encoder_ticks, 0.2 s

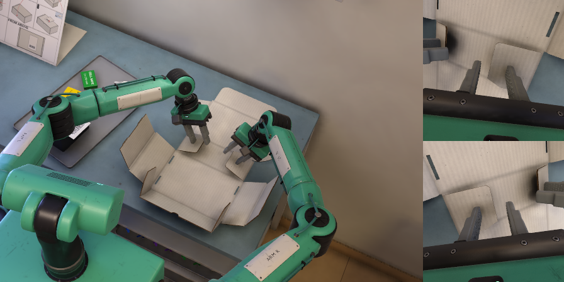R joints 79 23 -93 60 -68 70 -148, 714 -85 868, -14 45 -88, 5 89 44, 40. L joints 71 16 -76 57 95 -77 38, 716 31 866, -13 -44 -89, -6 90 -43, 40. Torso joints 644. Base. Camera -258 -373 2356, 54 20 -82, 45 -89 8
2944,2307,995,2732,1271,2846,361,40,2854,2231,1184,2699,3134,1175,2475,40,644,0,0,2048

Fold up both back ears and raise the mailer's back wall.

2921,2293,1003,2694,1286,2854,335,40,2838,2215,1190,2659,3145,1170,2449,40,644,0,0,2048
